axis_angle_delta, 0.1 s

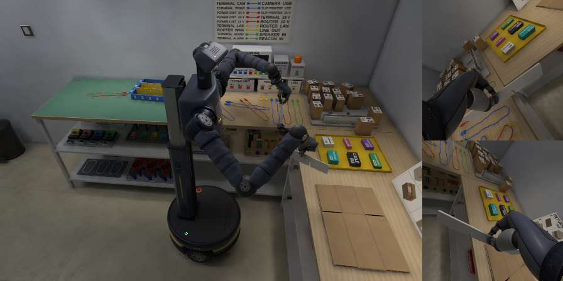R 553 -143 196, 4 2 -100, 60 80 4, 0, tips 16 40 124, 17 53 126, 6 45 63, -10 43 56, -22 42 50. L 462 328 198, -9 1 -100, -100 0 9, 0, tips 17 -41 124, 16 -54 125, 6 -45 63, -10 -43 55, -22 -42 51. Base. Camera 324 -1209 1091, -16 77 -62, 98 18 -3

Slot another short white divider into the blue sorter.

right position: -0.1 0.0 0.0; rotation: -0.13 -0.99 -0.01 0.1; thumb: 0.1 0.9 -0.3; index: 0.1 -0.8 -0.3; middle: 0.0 0.0 0.1; ring: 0.0 -0.1 0.0; little: 0.1 0.0 0.0
left position: -0.1 0.0 0.0; thumb: 0.1 -0.8 -0.3; index: 0.1 0.8 -0.3; middle: 0.0 0.0 0.0; ring: 0.0 0.0 0.0; little: 0.0 0.0 0.0
base: -6.3 0.0 0.1
